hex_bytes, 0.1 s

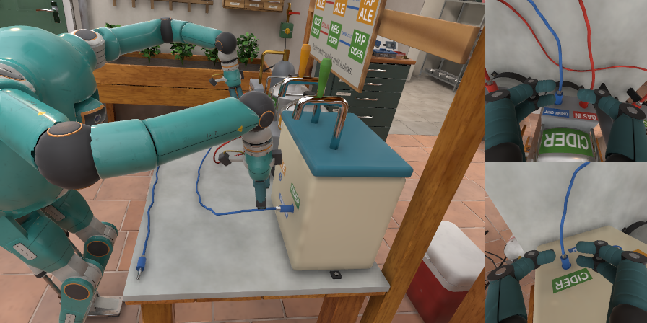R 79 429 608, 17 95 25, 1 -26 97, 27, tips 0 -23 129, 12 21 130, -12 22 131. L 14 424 1159, 23 97 6, -25 0 97, 29, tips 0 24 129, 12 -22 130, -12 -22 130. Base. Camera 1359, 4 49 87, 100 -8 0

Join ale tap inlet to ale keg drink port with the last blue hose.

8A47B17CF83B7D28E6C718008008008008008008008008008618E37E37D07F0713C648007F1800800800800800800800800800800
